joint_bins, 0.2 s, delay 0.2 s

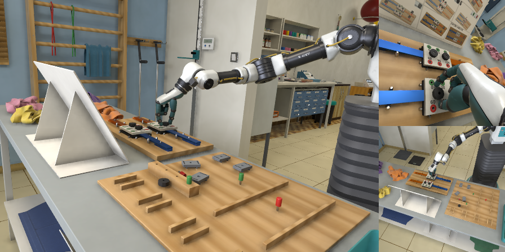R joints 8 65 63 45 -51 34, 386 -758 62, 0 0 -100, 64 -77 0, 11, tips 1 28 125, 29 64 126, 7 44 69, -10 42 62, -22 41 56. Torso joints 332. Base. Camera 1264 -149 315, -84 -48 -24, -51 86 7

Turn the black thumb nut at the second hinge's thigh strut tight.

128 128 128 128 128 128 0 133 134 127 124 122 126 128 128 128 128 128 128 128 128 128 128 128 128 128
